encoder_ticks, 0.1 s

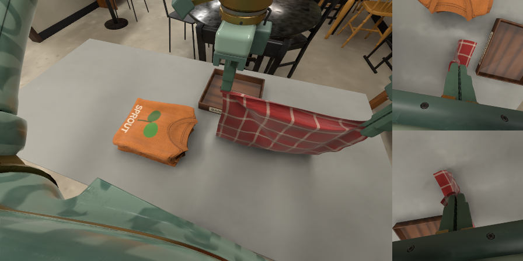R joints 125 51 -99 115 144 -113 6, 454 -222 210, 0 1 -100, -100 -7 0, 2. L joints 127 25 -93 108 148 -109 31, 432 65 242, 0 -1 -100, 100 7 0, 1. Torso joints 238. Base. Camera 174 27 458, 49 21 -84, 39 -92 0
3474,2632,927,3360,3683,767,2118,2,3494,2334,987,3276,3736,806,2406,1,238,0,0,2048

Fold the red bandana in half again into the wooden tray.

3461,2649,924,3399,3662,784,2131,0,3483,2336,984,3310,3716,825,2426,0,239,0,0,2048
